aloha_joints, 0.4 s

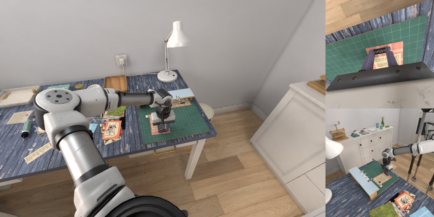R joints -31 103 110 108 -97 -67 112, 687 -160 774, 0 -1 -100, 11 99 -1, 32. Torso joints 584. Camera 248 -24 1380, 69 -21 -70, -29 -96 0
[-0.537, 1.796, 1.921, 1.891, -1.689, -1.164, 1.960, 0.29, 0.584]

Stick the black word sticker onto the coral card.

[-0.515, 1.790, 1.934, 1.880, -1.675, -1.179, 1.946, 0.29, 0.584]
